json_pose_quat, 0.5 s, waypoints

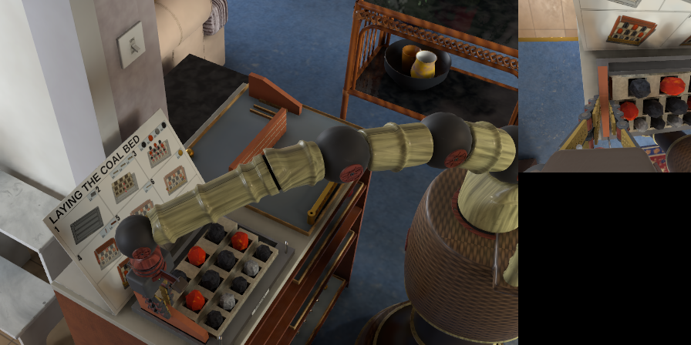R 703 449 102, -5 -10 -99, -25 -96 11, 15. Base. Camera 297 1135 1369, 18 -65 -73, -96 -28 1
{"arm": {"position": [0.703, 0.449, 0.102], "rotation": [0.052, 0.991, -0.125, -0.020], "gripper": 0.015}, "base": [0.000, 0.000, 0.000]}

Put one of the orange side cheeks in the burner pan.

{"arm": {"position": [0.699, 0.441, 0.092], "rotation": [-0.002, 0.992, -0.125, -0.010], "gripper": 0.000}}
